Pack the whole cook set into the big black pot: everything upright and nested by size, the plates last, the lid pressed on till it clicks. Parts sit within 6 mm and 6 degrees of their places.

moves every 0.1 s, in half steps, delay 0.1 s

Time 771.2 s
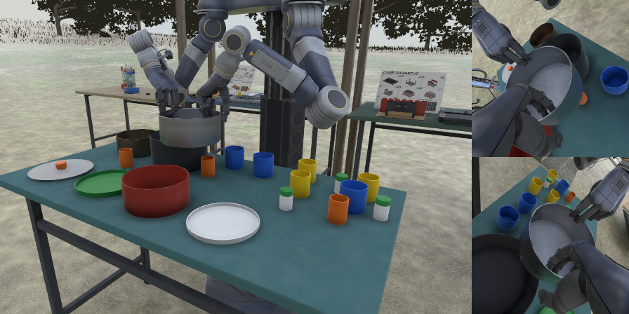C519 R441551524488599508581515443030t515524624i522569625m506569625r490540566l478539560e436544588 L487550491512599491580485442031t515476624i523430625m505430625r490460566l479461560e563538465

Rm499484494 Lm501519492 B499498493
B499498495
Li498524491 B500499496
hold
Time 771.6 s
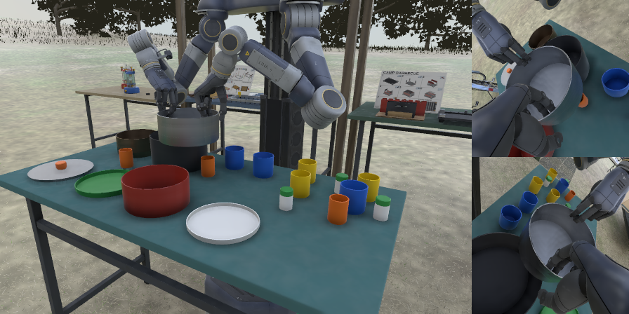C519 R440551526488599509580515442030t515524624i521569625m505569625r490540566l478539560e435544591 L485551493512599491579485440031t515476624i523430626m507430625r490460566l479461560e560538465

Rm501485493
hold
Ri499474490 B499499499
B499499498
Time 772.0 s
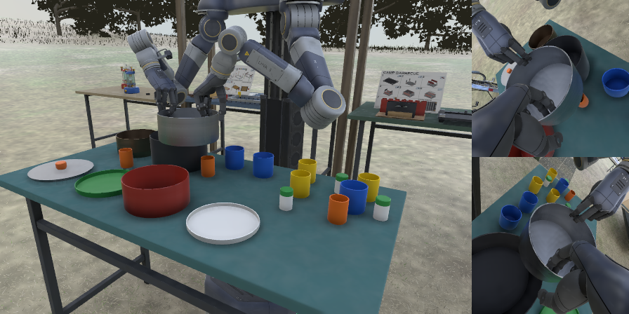C519 R440551526488599509580515442030t515524624i522570625m506569625r490540566l478539560e435544591 L485551492512599491579485440030t515476624i524431625m507431625r490460566l479461560e560538465

Rm500485494 B500499497
B500499497
Lm498518493 B499498497
Rm499485495 B499498496
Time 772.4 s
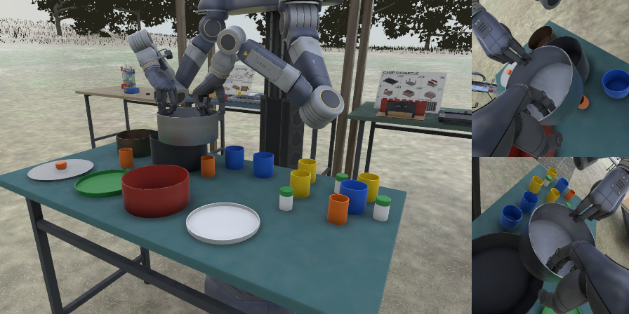C519 R439551528488599509579515441030t515524624i523570625m507569625r490540566l478539560e436544592 L484551494512599491578485440030t515476624i524431625m507431625r490460566l479461560e559538465

Li497523492 B500498495
Ri498473490 B500498495
B499498495
B499498494
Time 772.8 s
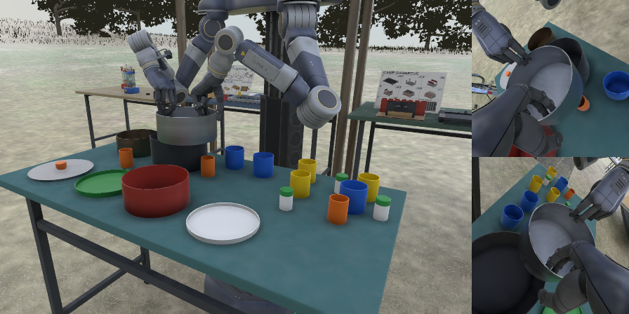C519 R438551530488599509578515440030t515524624i524570625m507569625r490540566l478539560e435544594 L483551495512599490577485439030t515476624i524431625m506431625r490460566l479461560e557538466

B499497493
Li496523492 B499497493
B499497493
B499497492
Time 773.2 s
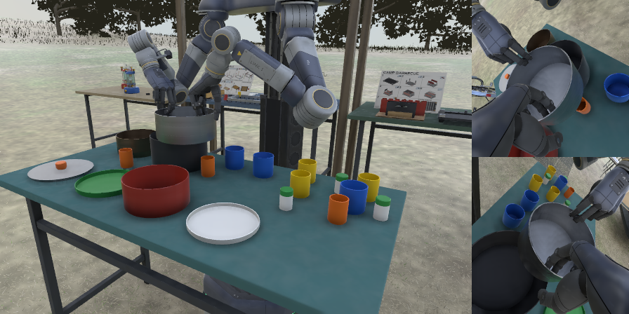C519 R437551533488599509577515438030t515524624i525569625m507569625r490540566l478539560e436544597 L481551497511599490576485437030t515476624i523431625m506431625r490460566l479461560e554538466

B499497492
B499497492
Rm499485495 Lm501518494 B499497492
B499497491
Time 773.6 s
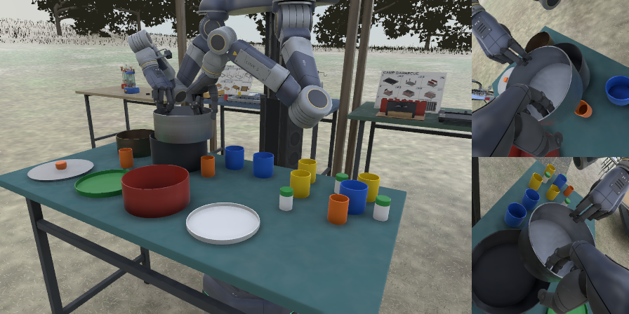C519 R435551536488599510575515436030t515524624i525569625m507569625r490540566l478539560e436544601 L478551500511599490574485435030t515476624i522431625m505431625r490460566l479461560e551538467

B498497491
Rm498486495 Li499524492 B498497491
B499496491
Lm498518493 B499496491
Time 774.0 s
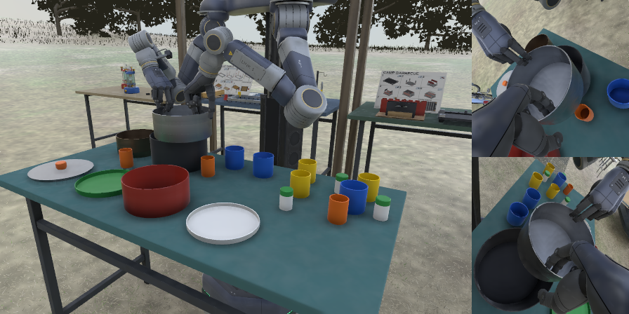C519 R434551540489599510574515434030t515524624i525569625m506569625r490540566l478539560e436544605 L476551502511599490573485433031t515476624i524430625m508430626r490460566l479461560e548538468

B499497492
B499497492
Li496524492 B499497491
B499497491
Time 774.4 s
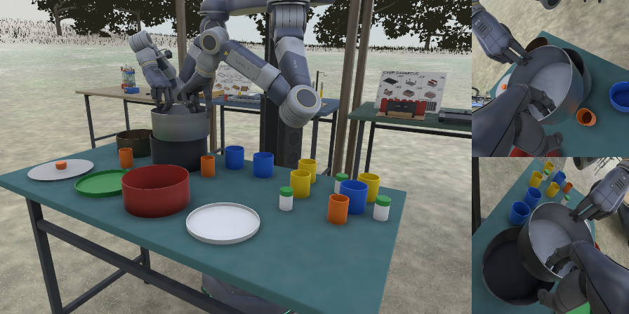C519 R433551544489599510572515432030t515524624i525569625m506569625r490540566l478539560e437544609 L474551505511599489571485431031t515476624i525430625m507430626r490460566l479461560e545538469

Rm500486495 B499497492
Lm499518492 B499496492
B498497492
B498497492
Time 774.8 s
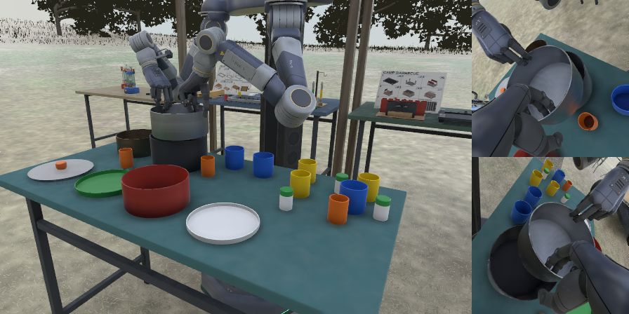C519 R432551548489599510570515430030t515524624i525569625m506569625r490540566l478539560e437544612 L472551508510599489569485429031t515476624i524430625m507430625r490460566l479461560e542538470

B499497493
B500497493
B499498493
B499498494
